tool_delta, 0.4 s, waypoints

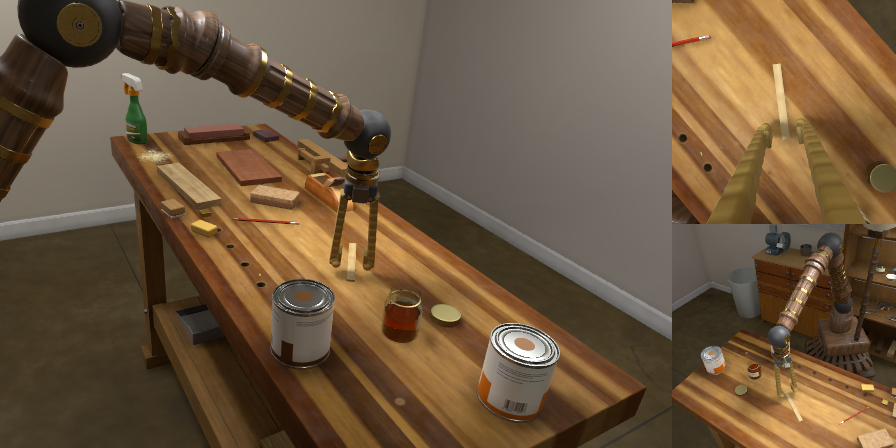R 89 640 1119, 1 99 17, 100 0 -5, 50. Camera 690, 4 44 90, 100 -8 0

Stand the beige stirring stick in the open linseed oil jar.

R496500520499500501485
